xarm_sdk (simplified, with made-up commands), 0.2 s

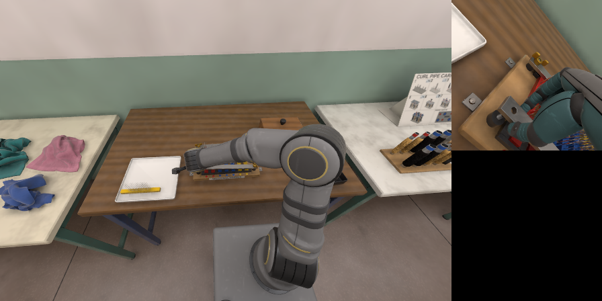R 411 235 66, 0 0 -100, 100 1 0, 7, tips 13 26 105, 13 53 105, 6 38 53. Base. Head -4 50. Camera 17 154 636, 64 -5 -77, -7 -100 0
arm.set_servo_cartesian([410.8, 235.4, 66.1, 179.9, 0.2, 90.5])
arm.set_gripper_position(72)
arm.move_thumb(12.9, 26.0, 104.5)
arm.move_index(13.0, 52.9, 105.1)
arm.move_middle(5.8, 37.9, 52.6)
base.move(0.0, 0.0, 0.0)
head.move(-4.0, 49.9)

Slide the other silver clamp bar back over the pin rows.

arm.set_servo_cartesian([410.0, 236.2, 62.1, 179.9, 0.2, 90.6])
arm.set_gripper_position(0)
arm.move_thumb(14.9, 45.6, 97.6)
arm.move_index(16.0, 34.9, 98.1)
arm.move_middle(5.8, 37.9, 52.5)
base.move(0.0, 0.1, 0.0)
head.move(-4.1, 49.9)
